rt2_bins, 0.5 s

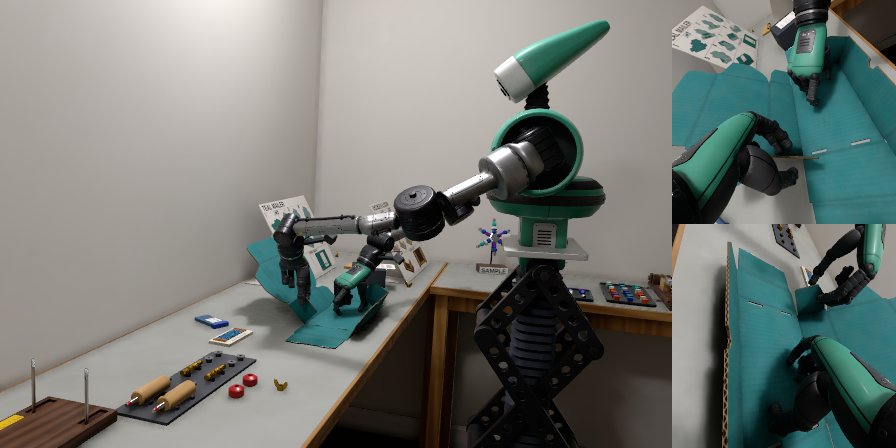R 462 -7 808, 4 -3 -100, 64 77 0, 38, tips 15 10 114, 15 84 115, 7 44 74, -10 40 66, -21 39 60. L 557 147 875, -10 -1 -100, -18 98 1, 28, tips 15 -25 124, 24 -68 125, 6 -69 125, -10 -40 66, -21 -39 59. Base. Camera 128 1681 1292, 22 -97 -14, -97 -23 5

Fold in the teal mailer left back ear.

0 128 128 128 128 128 128 139 129 128 128 129 127 128 128 128 128 128 128 128 128 128 128 119 129 118 127 132 126 224 128 123 128 128 136 128 128 134 128 128 128 128 128 128 128 128 128 128
